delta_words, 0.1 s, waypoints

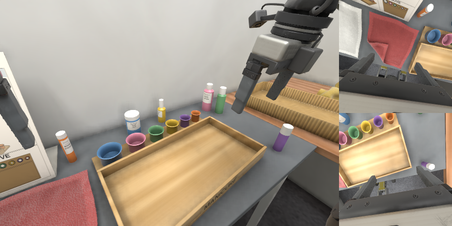R 184 138 286, -9 99 14, 86 1 51, 110. L -232 125 114, 0 100 1, 81 -1 59, 110. Base. Head -31 31. Camera 325, 0 51 86, 100 0 0

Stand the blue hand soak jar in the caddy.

R right 13 down 5 near 9 tipaway 1 L left 16 near 12 tipaway 0 B501500500
